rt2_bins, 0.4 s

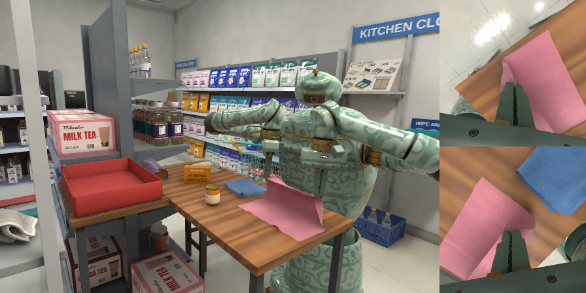R 464 -19 103, 5 -1 -100, -75 -66 -3, 2. L 494 183 104, 5 0 -100, 57 -82 2, 2. Base. Camera 1176 509 374, -67 -72 -20, -74 68 2

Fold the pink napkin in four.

0 144 126 113 129 132 128 250 144 126 114 127 132 128 252 128 128 128
